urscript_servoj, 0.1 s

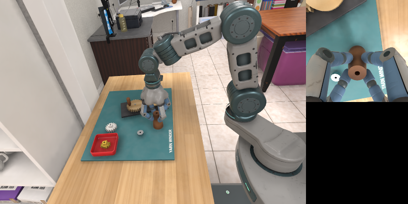R joints 58 -51 7 113 0 60 -127, 480 -182 74, 0 0 -100, -50 86 0, 31, tips 0 -24 157, 25 0 158, 0 26 157, -25 0 157. Torso joints 559. Base. Camera 414 386 607, 10 -78 -62, -99 -5 -10
servoj([1.0101, -0.8835, 0.1246, 1.9657, -0.0041, 1.0524, -2.2199])
rq_move(205)
set_thumb([0.000, -0.024, 0.157])
set_index([0.025, 0.000, 0.158])
set_middle([0.000, 0.026, 0.157])
set_ring([-0.025, 0.000, 0.157])
set_torso([0.559])
set_base([0.000, 0.000, 0.0000])

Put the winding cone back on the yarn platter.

servoj([1.0099, -0.8831, 0.1204, 1.9637, -0.0041, 1.0581, -2.2200])
rq_move(232)
set_thumb([0.000, -0.011, 0.151])
set_index([0.005, 0.000, 0.148])
set_middle([0.000, 0.006, 0.148])
set_ring([-0.007, 0.000, 0.148])
set_base([0.000, 0.000, 0.0003])
